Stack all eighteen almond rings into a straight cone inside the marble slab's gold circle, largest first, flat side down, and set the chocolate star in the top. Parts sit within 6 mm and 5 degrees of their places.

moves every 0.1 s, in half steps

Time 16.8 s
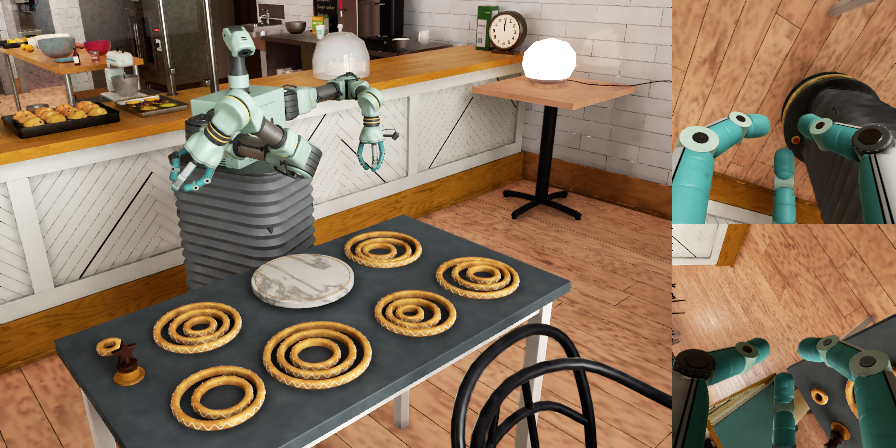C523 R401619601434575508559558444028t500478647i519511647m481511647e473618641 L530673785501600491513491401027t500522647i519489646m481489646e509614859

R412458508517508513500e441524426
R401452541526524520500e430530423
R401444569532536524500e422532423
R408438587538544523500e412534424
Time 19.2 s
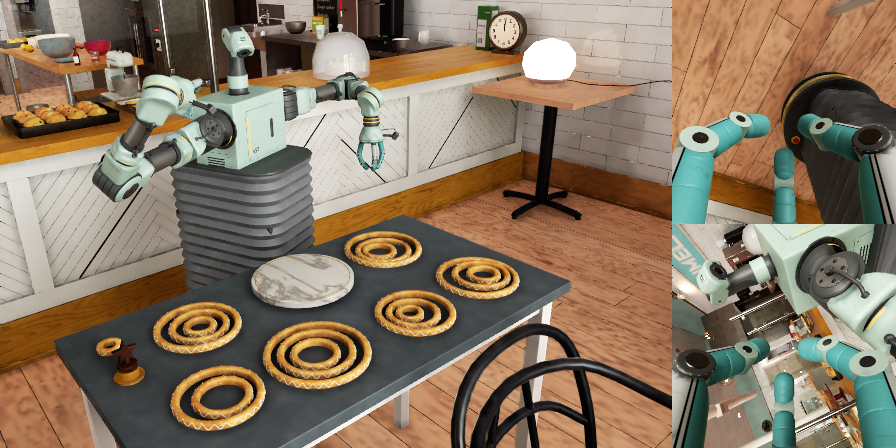C523 R404576647501520598418556490028t500478647i519511647m481511647e362618609 L529672785501600491513491401027t500522647i519489646m481489646e510614858

R548496493512506555500
R552500492512506553500e485424511
R556504492512506553500e497424508
R558508492512504551500e508426505
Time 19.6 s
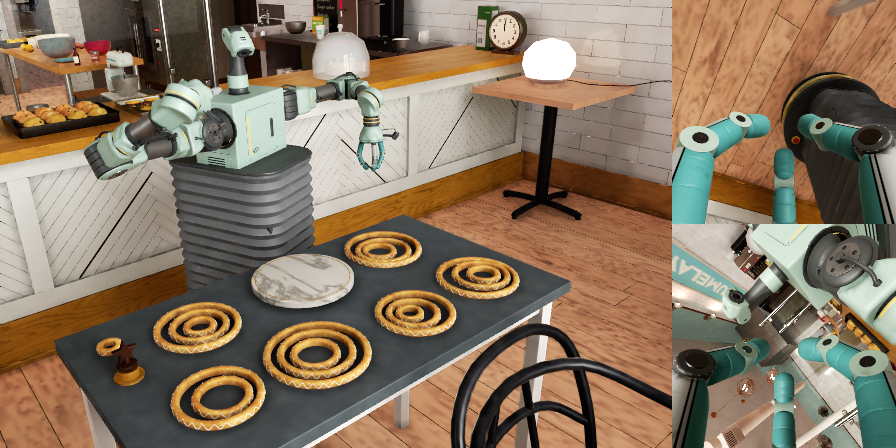C523 R414576645499512599403526496028t500478647i519511647m481511647e358605611 L529672785501600491513491401027t500522647i519489646m481489646e510614858

R560512494510502551500e516428505
R562514494510502549500
R562518496509502547500
R560524496509502545500
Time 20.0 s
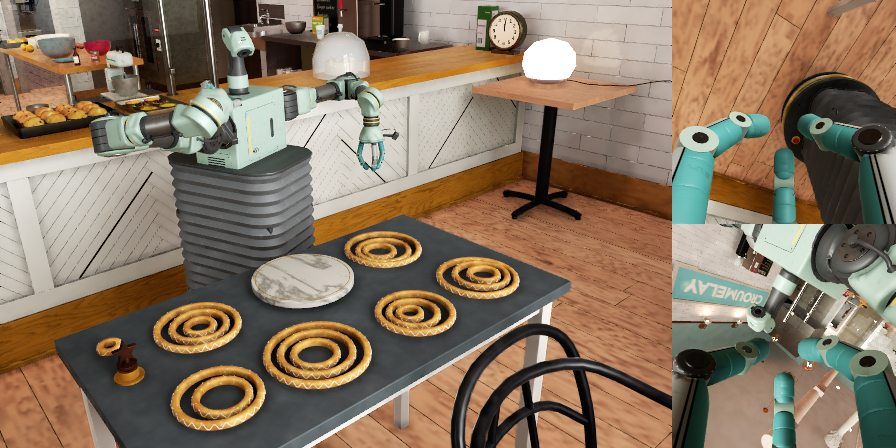C523 R425579643497504600400495497028t500478647i519511647m481511647e363592612 L530672785501600491513491401027t500522647i519489646m481489646e510614858

R558528498509502543500
R558532498507502542500
R556534500507500540500
R552536500507500538500
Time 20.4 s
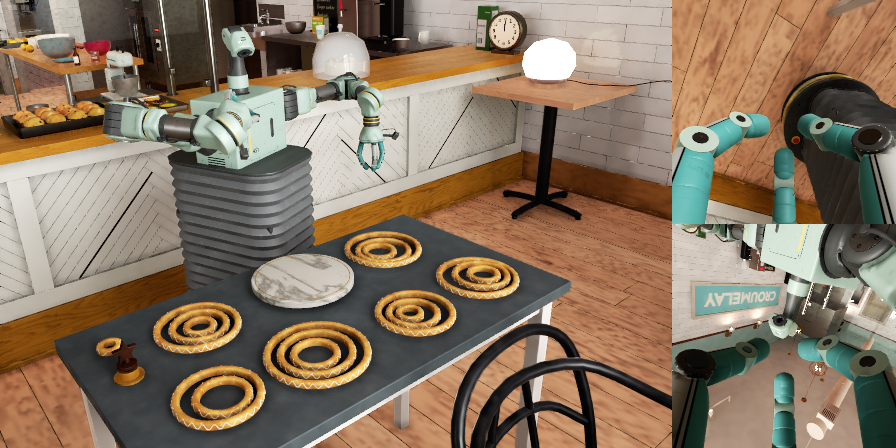C523 R436585642497498600405469497028t500478647i519511647m481511647e372583611 L529672785501600491513491401027t500522647i519489646m481489646e510614858

R550538502507500536500
R546538503506500534500
R542538505506498532500
R538538505506498530500
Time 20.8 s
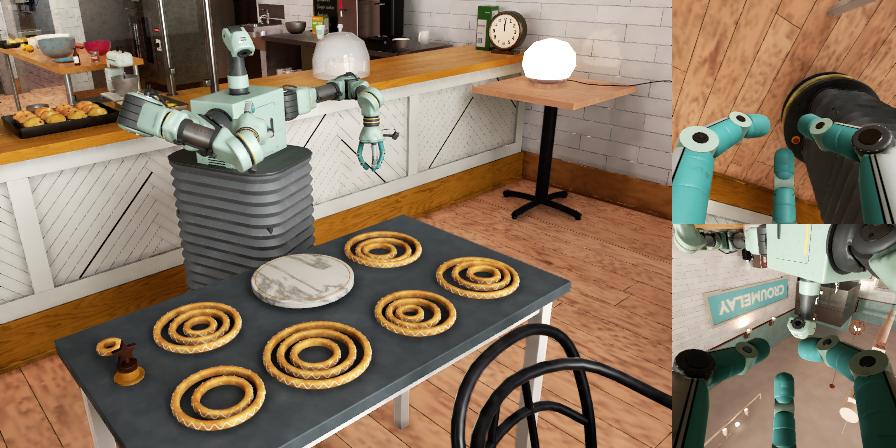C523 R445592643497493600413450494028t500478647i519511647m481511647e382579610 L530672785501600491513491401027t500522647i519489646m481489646e510614858

R534536506504498526500
R530534506504500524500
R527532506504500522500
R521530507503498518500
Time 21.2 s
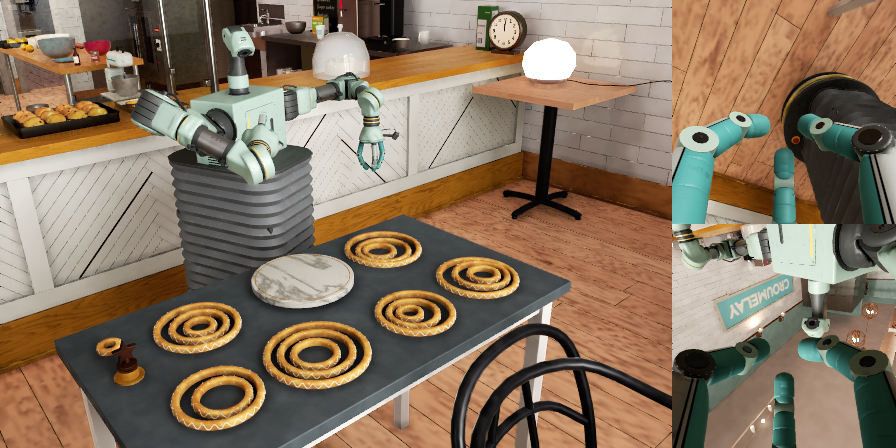C523 R451599643497489599422438491028t500478647i519511647m481511647e391578610 L530672785501600491513491401027t500522647i519489646m481489646e509614858

R518526505501498516500
R514522505501498514500
R512518505501500512500
R508512505503500508500
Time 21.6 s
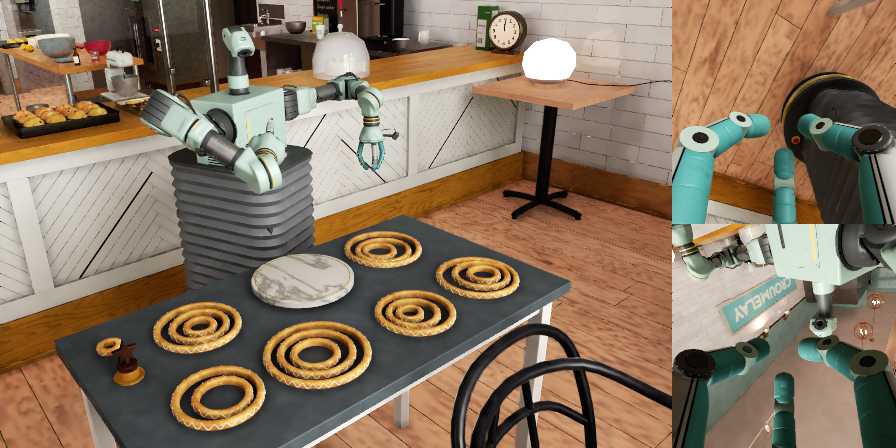C523 R454603644497488599428432490028t500478647i519511647m481511647e396578609 L530672785501600491513491401027t500522647i519489646m481489646e509614858

R504508504
R500504502500500502500
hold
R498498502
hold
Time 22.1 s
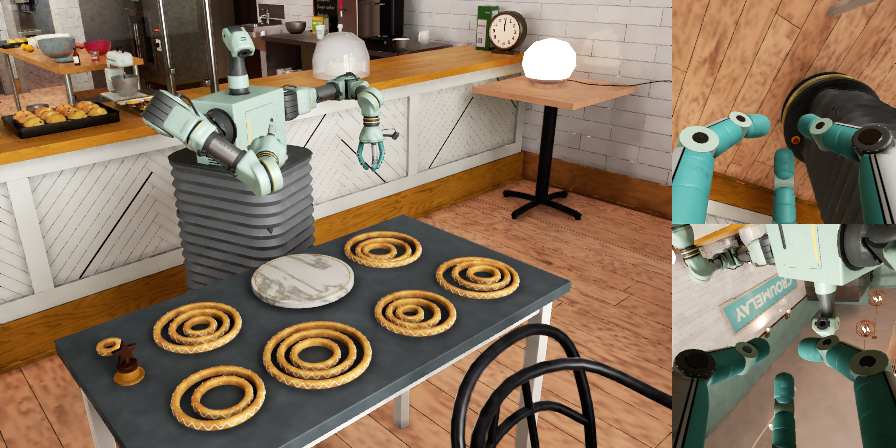C523 R454604644498488599429431490028t500478647i519511647m481511647e398578609 L529672785501600491513491401027t500522647i519489646m481489646e509614858

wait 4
R498496502
hold
hold
R498498502
hold
hold
hold
R496498500
R492498497498502500500
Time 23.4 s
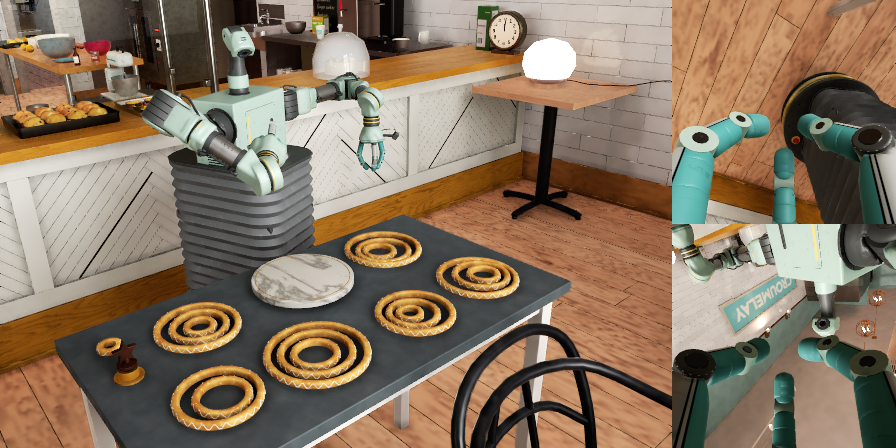C523 R454604644498488599429431490028t500478647i519511647m481511647e398578609 L530672785501600491513491401027t500522647i519489646m481489646e509614858

R487498493
R481500487496504498500
R477500484494506498500e476500500
R470502480494508498500e468502500
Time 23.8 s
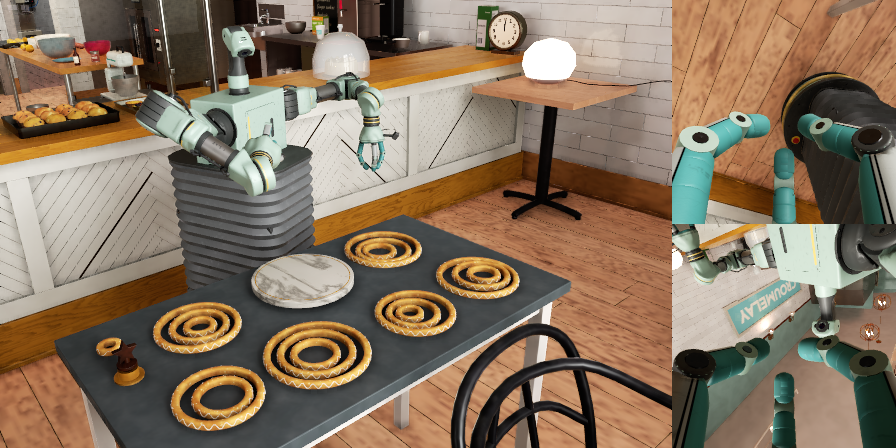C523 R451604642501490600428431494028t500478647i519511647m481511647e394578609 L530672785501600491513491401027t500522647i519489646m481489646e509614858

R464504477492510499500
R460510475492512499500
R456512471492512499500
R454516471492512499500
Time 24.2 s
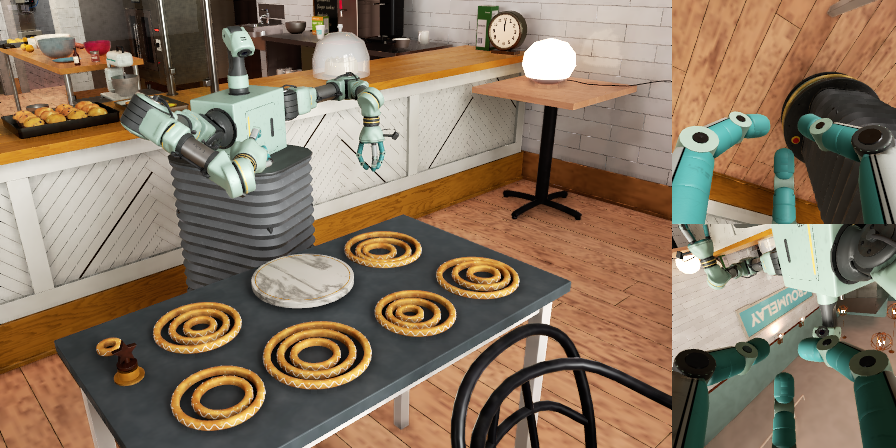C523 R445607637508495600428431503028t500478647i519511647m481511647e385580609 L529672785501600491513491401027t500522647i519489646m481489646e509614858

R452520469494512498500
R450528470494514498500
R450534472494514498500
R450540476494514498500e438556500
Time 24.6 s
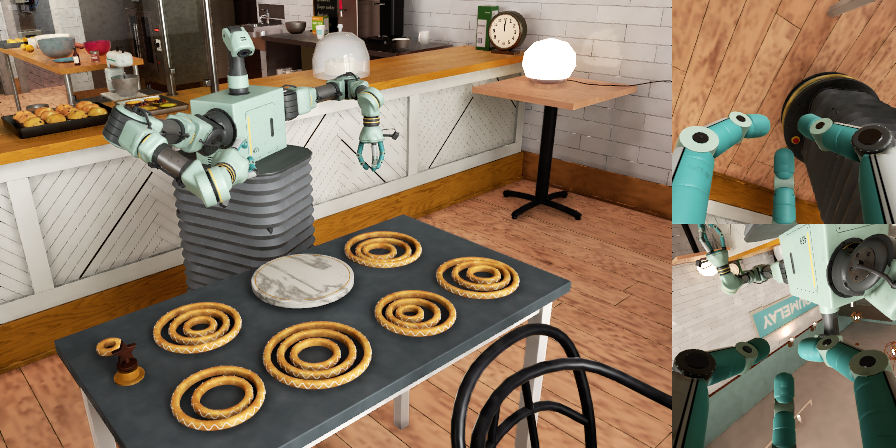C523 R436612631517499599428432512028t500478647i519511647m481511647e373586610 L529672785501600491513491401027t500522647i519489646m481489646e509614858

R454548479496512498500e442568500
R461556483498510498500e448580500
R467562486500510498500e454586501
R477570492e466592500
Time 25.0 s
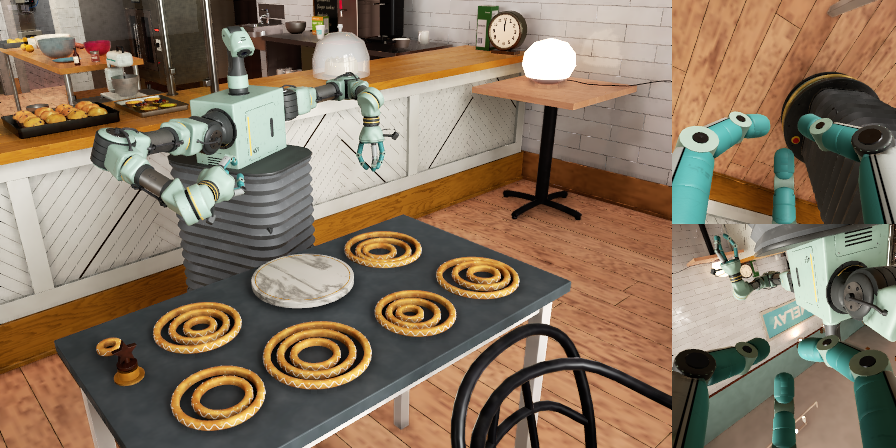C523 R430623627524500597428433518028t500478647i519511647m481511647e362600610 L529672785501600491513491401027t500522647i519489646m481489646e510614858

R488576499500504500500e478600500
R500582506502502502500e492606499
R515586515502498504500e504612500
R532588522500494506500e526612496
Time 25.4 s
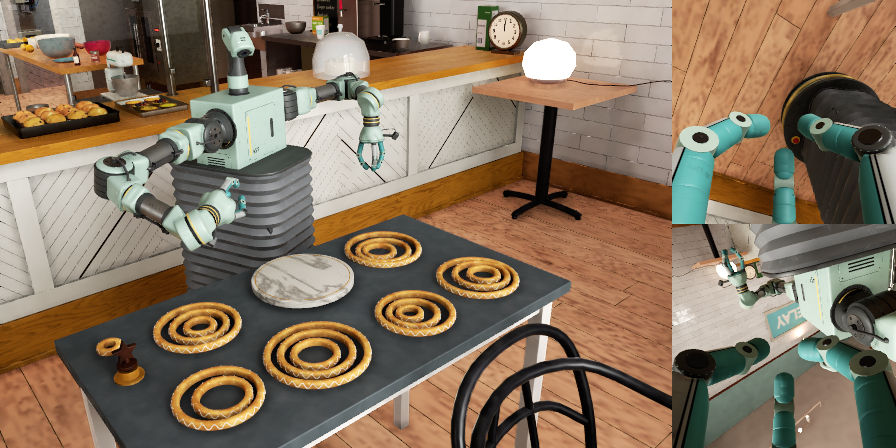C523 R431639628525499597429432517028t500478647i519511647m481511647e360618610 L529672785501600491513491401027t500522647i519489646m481489646e510614858

R548588531499490508500e546612495
R565586537497488510500e562606496
R578584547493484513500e578598496
R588576556489480515500e598586495
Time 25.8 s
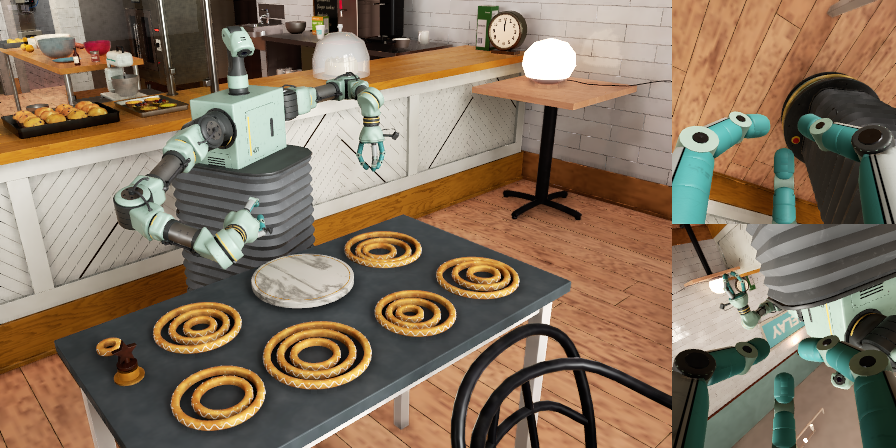C523 R442655635516502599432427513028t500478647i519511647m481511647e370637609 L529672785501600491513491401027t500522647i519489646m481489646e510614858

R599568563485478515500e612572496
R607556568481476515500e626556497
R612546572475476514500e636540500
R616536578469474508500e645522504
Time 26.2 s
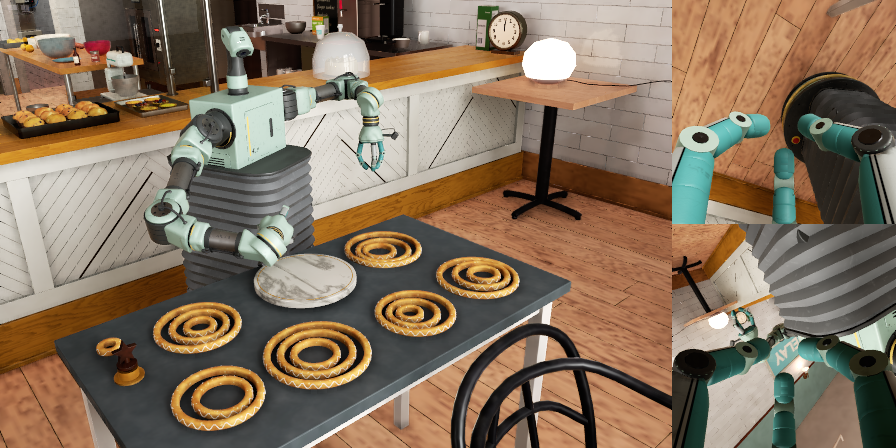C523 R459666646505516599443419516028t500478647i519511647m481511647e388647608 L529672785502600491513491401027t500522647i519489646m481489646e510614858

R628528583466464500500e671512510
R632518585462458497500e686494515
R626508581456456497500e686470521
R616502576449456494500e682448525
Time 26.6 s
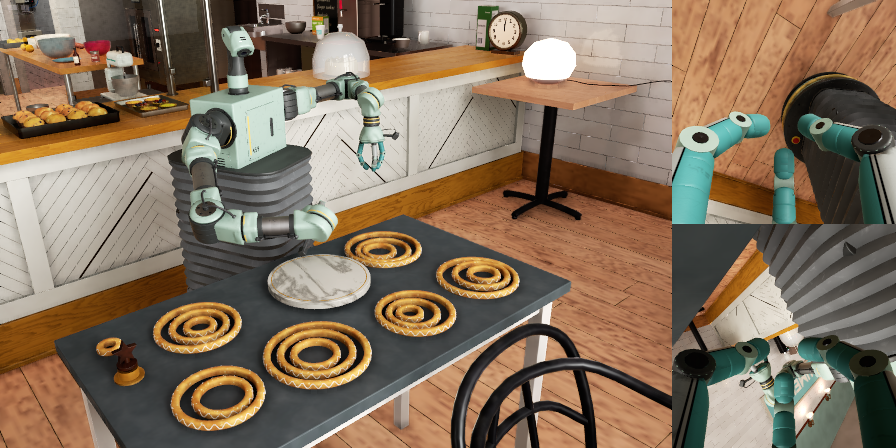C523 R483670660487538591443421525028t500478647i519511647m481511647e415648610 L530673785501600491513491401027t500522647i519489646m481489646e510613858

R601492571446464496500e663430530
R591486564442476496500e641422536
R586484556440486496500e627418543
R588486546436494497500e616416550
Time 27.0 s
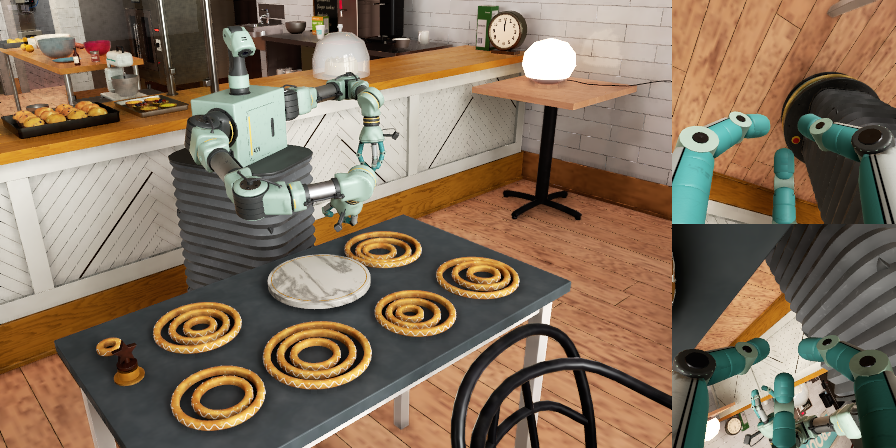C523 R500670671475568569438434543028t500478647i519511647m481511647e442636616 L529672785501600491513490401027t500522647i519489646m481489646e509614859

R593490533430506497500e608410556
R594492519428516497500
R587492506429526495500
R576492497437532493500
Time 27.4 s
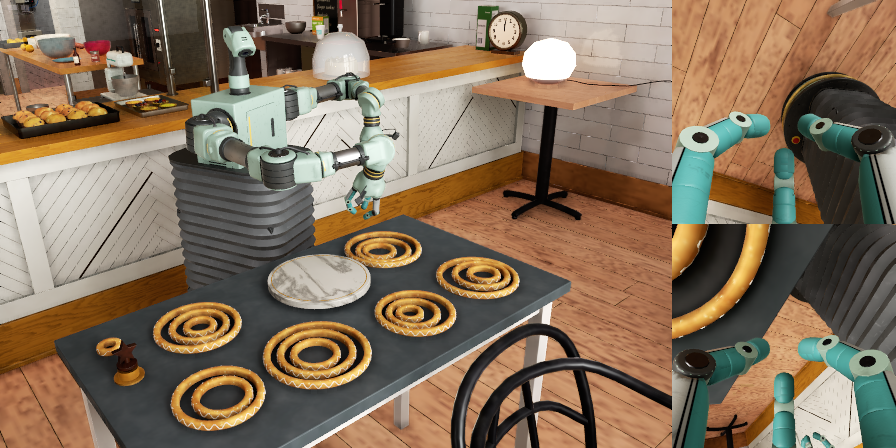C523 R517669673481591536444460573028t500478647i519511647m481511647e460620626 L530673785501600491513491401027t500522647i519489646m481489646e509614858

R568492491445534490500
R559490488453534489500
R553488486459532487500e533460540
R547488487465530486500e529464536
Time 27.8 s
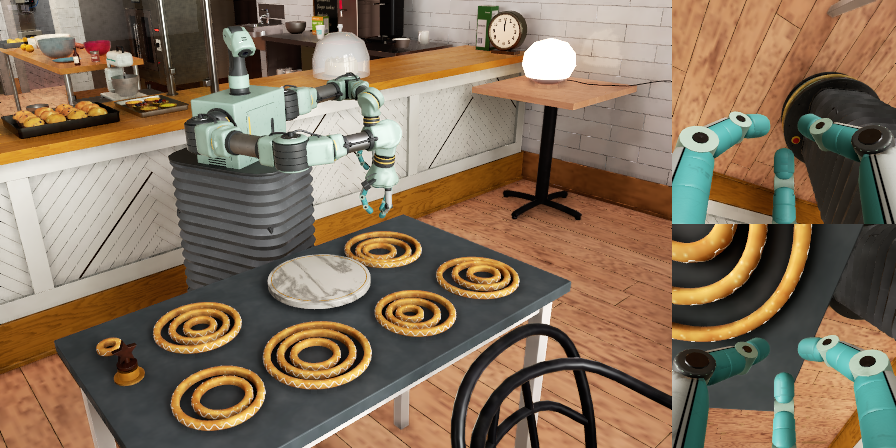C523 R528668670492599510460487591028t500478647i519511647m481511647e468612634 L530673785501600491513491401027t500522647i519489646m481489646e509614858

R539488489469526486500
R533486490475522488500
R527486490479518487500
R521488490483516489500
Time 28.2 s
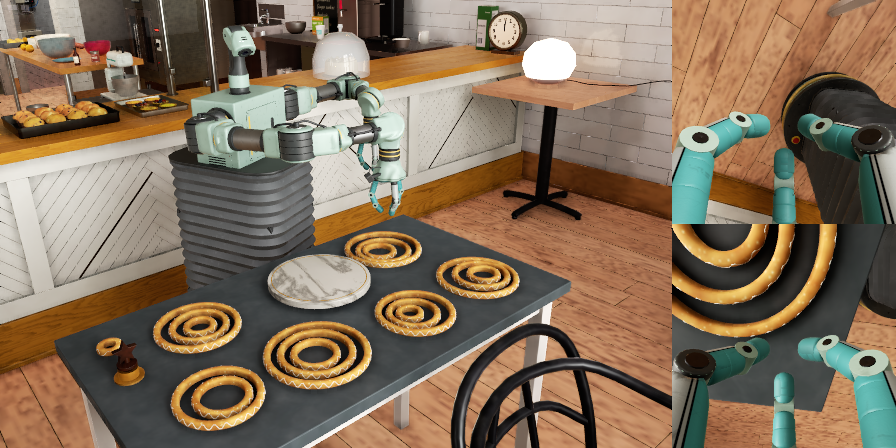C523 R535666667499600495473505596028t500478647i519511647m481511647e471607639 L530673785501600491513491401027t500522647i519489646m481489646e509613858

R516490493487512493500
R510492495492508495500
R506494498
hold
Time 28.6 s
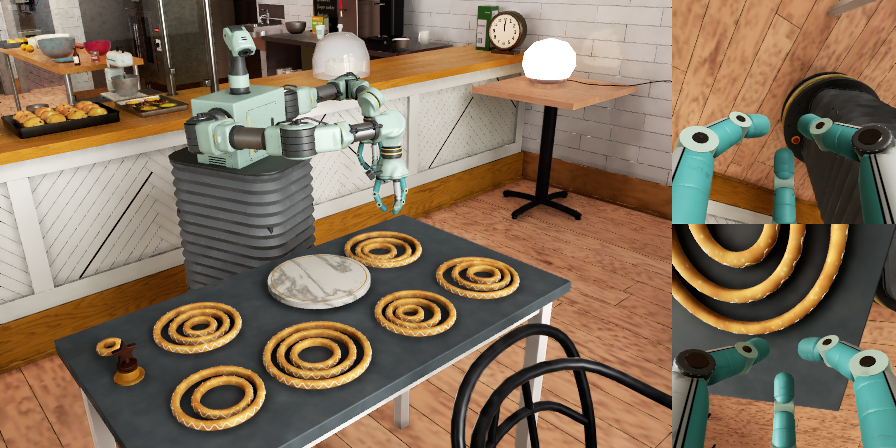C523 R537665666502599490478510597028t500478647i519511647m481511647e473606640 L530673785501600491513491401027t500522647i519489646m481489646e509613858

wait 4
R496498498
hold
hold
hold
B501499499
B505493494
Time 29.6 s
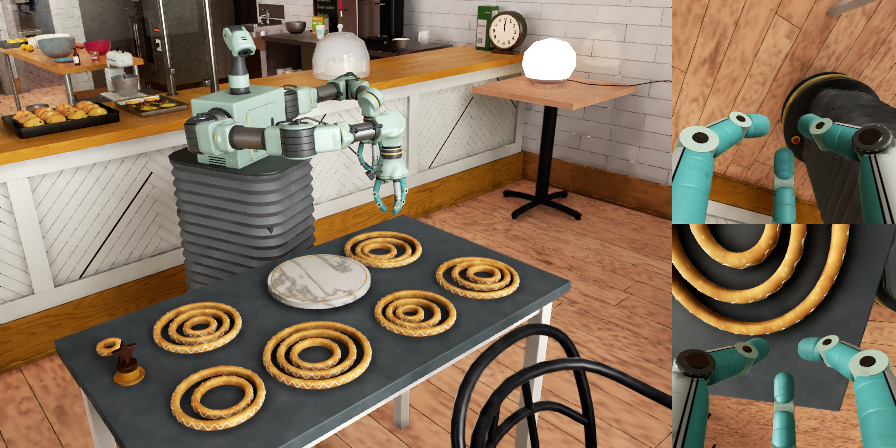C523 R537665666502599490478510597028t500478647i519511647m481511647e473606640 L530673785501600490513490401027t500522647i519489646m481489646e510613858

B512484485
B519474476
R497502486 B525465469
B530458463
